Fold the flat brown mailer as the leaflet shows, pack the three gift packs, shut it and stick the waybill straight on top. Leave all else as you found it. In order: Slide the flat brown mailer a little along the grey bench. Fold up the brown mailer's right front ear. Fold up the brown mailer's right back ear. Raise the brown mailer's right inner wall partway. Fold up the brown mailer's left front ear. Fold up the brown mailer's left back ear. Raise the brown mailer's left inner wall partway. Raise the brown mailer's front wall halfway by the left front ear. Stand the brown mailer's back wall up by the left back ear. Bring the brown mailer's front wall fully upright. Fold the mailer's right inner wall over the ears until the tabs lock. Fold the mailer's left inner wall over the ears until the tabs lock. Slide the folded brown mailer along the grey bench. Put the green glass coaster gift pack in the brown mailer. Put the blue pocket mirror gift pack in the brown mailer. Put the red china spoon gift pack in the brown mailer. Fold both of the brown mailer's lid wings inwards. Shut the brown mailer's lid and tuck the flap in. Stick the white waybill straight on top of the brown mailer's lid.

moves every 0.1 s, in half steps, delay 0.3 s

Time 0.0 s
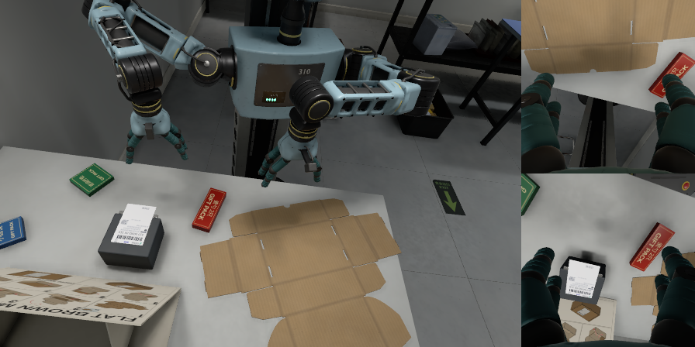C549 R449640384500600500598500521112t519434631i519566631m481566631r481434631e412582450 L532637371500600500402500479112t519566631i519434631m481434631r481566631e600593404

R501498503 L501498503
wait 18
R502500501
R499500490493502501500
R494500474486506501500e495510497
R486498449475510500500e491516495
R479496425463512501500e486526492
R472490401450516500500e482536490
R465480379438518501500e479544489
R463468359426520498500e479552484
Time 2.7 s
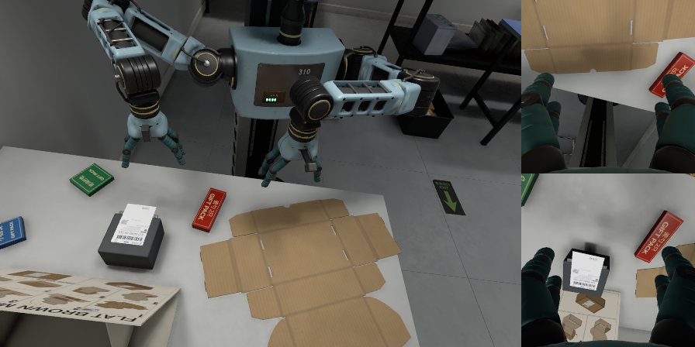C549 R447640376500599489599502517112t519434631i519566631m481566631r481434631e411584450 L532637371500600500402500479112t519566631i519434631m481434631r481566631e600593404

R462450343418518496500e477558479
R465432333407516495500e480564469
R474410329401510494500e482562465
R488390332395502493500e486562458
R510370344391492496500e491564445
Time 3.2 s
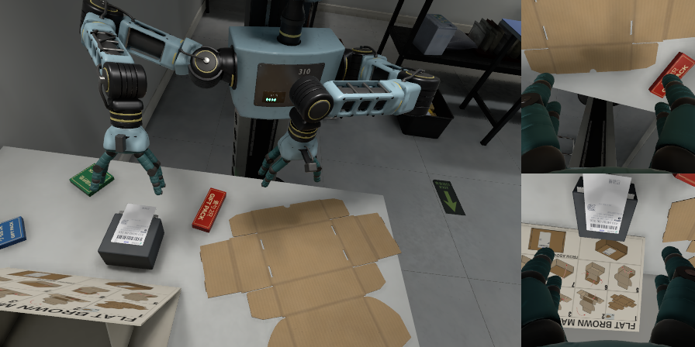C549 R439634347497583445600505502112t519434631i519566631m481566631r481434631e406595446 L532637371500600500402500479112t519566631i519434631m481434631r481566631e600593404

R537356361392480498500e495562438
R571346386393466504500e501554430
R608348413397452510500e508546422
R647360443403440520500
R683384474414428533500
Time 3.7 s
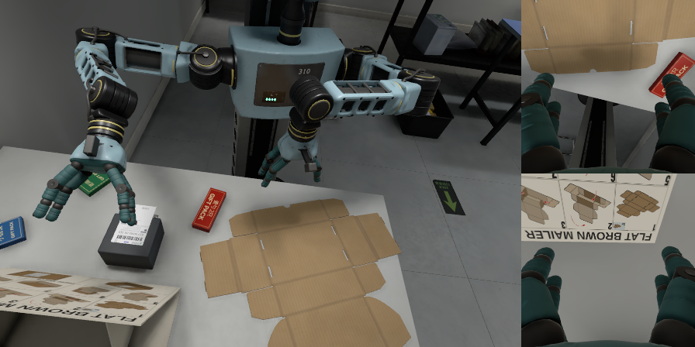C549 R441608315505527404600503506112t519434631i519566631m481566631r481434631e405607435 L532637371500600500402500479112t519566631i519434631m481434631r481566631e600593404

R708420501427420547500e529520409 Le497500501
R723460525441416559500e535506410
R724504539455416575500e540490410
R710548545468422589500e547478414
R680590541479434602500e547472421
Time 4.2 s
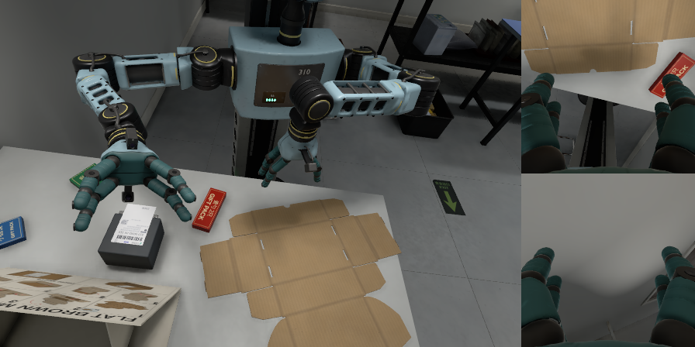C549 R476586308550480416584536541112t519434631i519566631m481566631r481434631e409613418 L532637371500600500402500479112t519566631i519434631m481434631r481566631e600593404

R639618530488450610500e551464427
R592632511494466615500
R543630492496484616500
R501614473494500613500
R467590460493514605500
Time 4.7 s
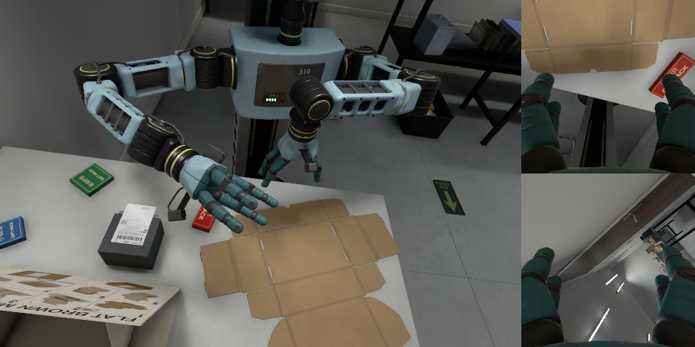C549 R511603315584516448520580557112t519434631i519566631m481566631r481434631e418608403 L532637371500600500402500479112t519566631i519434631m481434631r481566631e600593404

R443560451489524596500
R428532448486530585500
R425510450485532574500
R428494456483530561500
R439484465485528549500
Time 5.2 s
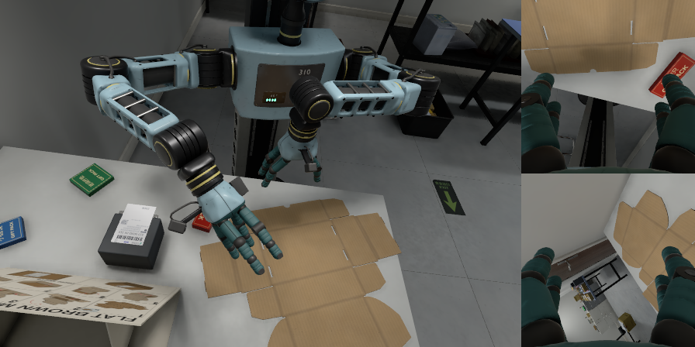C549 R505622307551564442466577554112t519434631i519566631m481566631r481434631e426598396 L532637371500600500402500479112t519566631i519434631m481434631r481566631e600593404

R453480474487522536500
R472484485490514522500
R485490494
R496494500497504505500
R499496502
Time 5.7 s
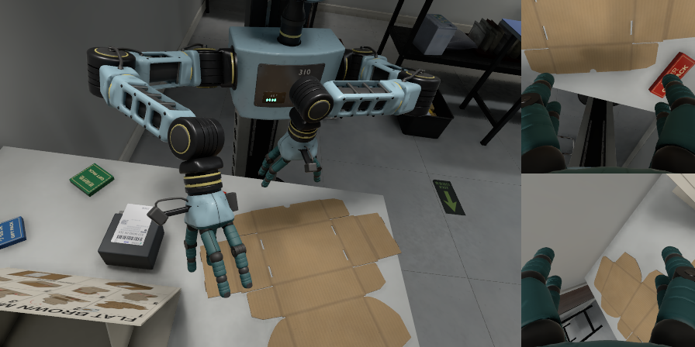C549 R493621300519569431452568555112t519434631i519566631m481566631r481434631e430593394 L532637371500600500402500479112t519566631i519434631m481434631r481566631e600593404

hold
hold
hold
hold
R504496505
hold
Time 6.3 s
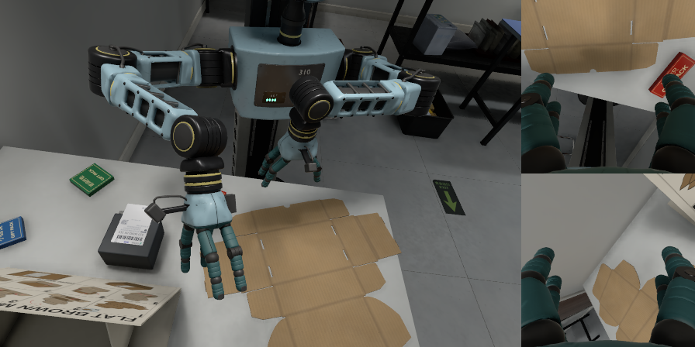C549 R492620299515569429451567555112t519434631i519566631m481566631r481434631e431592394 L532637371500600500402500479112t519566631i519434631m481434631r481566631e600593404

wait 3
R521534536509482509500t500512500i500488500m500488500r500512500 L537538499500498500500t500488500i500512500m500512500r500488500
R542570570518462521500 L571576495
R560598596529442531500t500511500i500489500m500489500r500511500e496510498 L598608492500496500500t500489500i500511500m500511500r500489500
R568608605535428540500t500504500i500497500m500497500r500503500 L609618491500494500500t500496500i500503500m500503500r500497500
R571612609541418545500t500509501i500486502m500486502r500514502 L611622492500492500500t500491501i500514502m500514502r500486502
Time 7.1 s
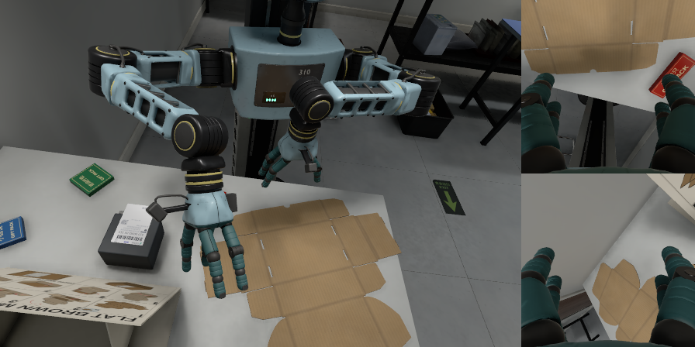C549 R493622302516571431447565554106t519440632i519561632m481561632r481439632e430592394 L534639370500600500402500479106t519560632i519439632m481439632r481561632e604595405

R570614611545410547500t500504500i500497500m500497500r500503500 L610624494t500496500i500504500m500504500r500496500
R570612611547408548500 L610624494500494500500
R571612609547408548500t500504500i500494500m500494500r500506500 L606622494t500495500i500506500m500506500r500494500
R573614610543412546500t500519499i500472498m500472498r500528498 L584616496t500481499i500527498m500527498r500473498
R572614611541420542500t500504500i500494500m500494500r500506500e596518449 L558606497t500495500i500508500m500508500r500492500
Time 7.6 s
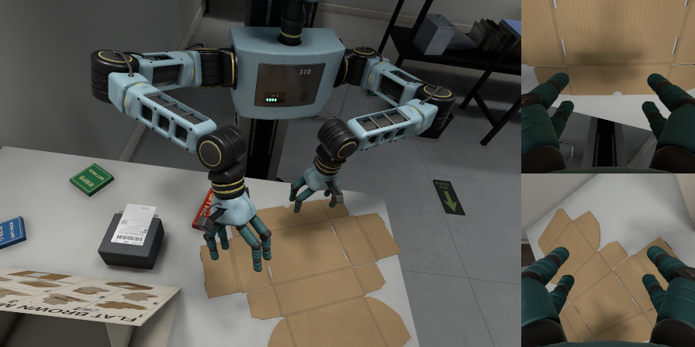C549 R507644323521590462410533529081t519451632i519548633m481548633r481452633e435594389 L555663368500600500403500475081t519549632i519452632m481452632r481548632e622607409

R572614611532438533500t500494499i500507498m500507498r500493498e592522456 L531586501t500506500i500493499m500493499r500507499
R566614609523454524500i500516499m500516499r500484499e583526465 L514564503t500513500
R552612589 L504538502
R535606565508486507500 L501520503498500499500t500503499
R520588538
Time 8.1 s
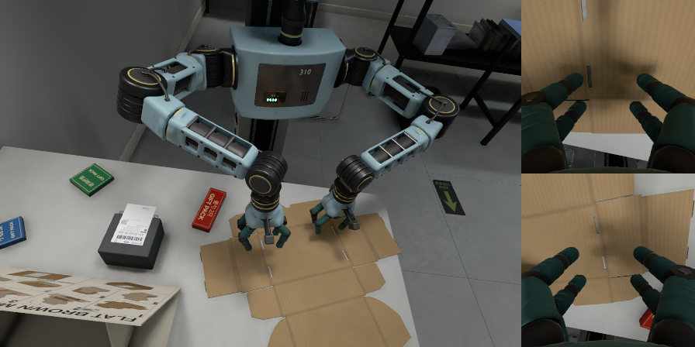C549 R521668345504600495402503481071t519455631i519542632m481542632r481458632e452598380 L569685367499600500404499473070t519544632i519459632m481459632r481541632e628615413

R511568517
R503542506 Li500498500m500497500
Li500498499m500497499
Li500497499m500496499r500503499
hold
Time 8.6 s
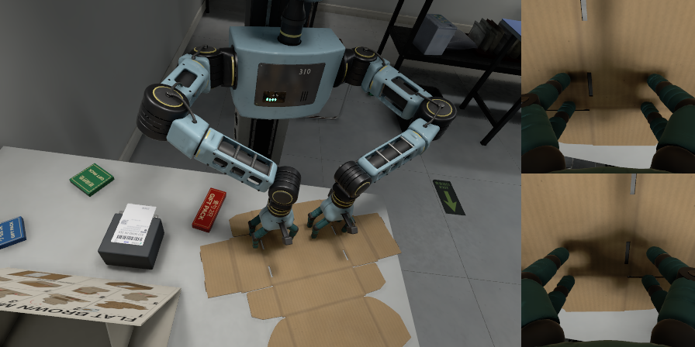C549 R526686355499600500404500472083t519450631i519549631m481549631r481451631e459604377 L569687367500600500404500473082t519550631i519451631m481452631r481548631e628616413

Lr500503500
Lm500495500
R501504503r500499500 L503506504i500501500
R508506511500502500500 L508506511m500495500
R516508525 L518506521m500494500
R533508548500504500500r500498500 L534506541500504500500
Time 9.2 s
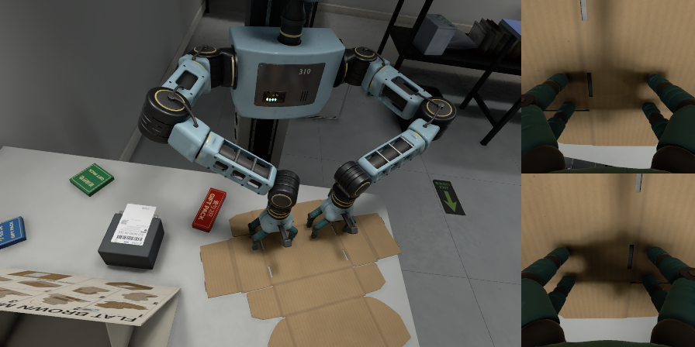C549 R527688355500600500404500472084t519450631i519550631m481550631r481451631e459605377 L569687367500600500404500473085t519550631i519449631m481452631r481550631e628616413

R547508569500506500500 L550506559500506500500t500499501
R556508581500506500500r500497500 L559506571500506500500r500498501
R557508583500506500500i500498500m500498500 L560506574500506500500
R550508572i500497500m500497500r500496500 L552506564m500498501r500497501
R538508557500504500500 L540506549502504501500i500503501m500502501
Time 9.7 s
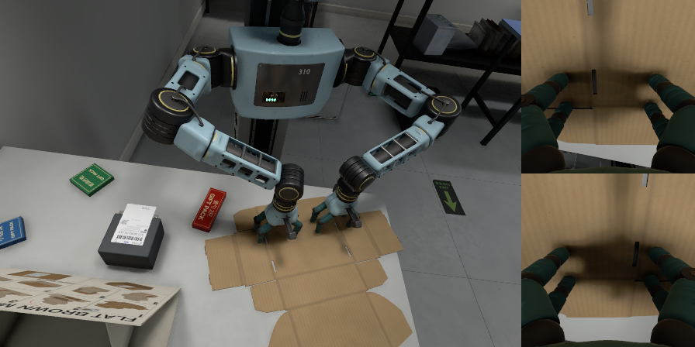C549 R533688364500600500403500475085t519450631i519552631m481552631r481452631e463604377 L575687374500600499403500475085t519551631i519450631m481448631r481552631e636616419

R524508536r500496500 L524506531t500494500i500510501m500511501r500490501
Ri500497501m500496501r500496500 Lt500489501i500518501m500520501r500482501
R506508510 Lt500484500i500525499m500527499r500475499
Ri500496501r500495500 Lt500490500i500516500m500518500r500481500
Rm500495501 L501510503500500500500t500498500i500504500m500507500r500492500
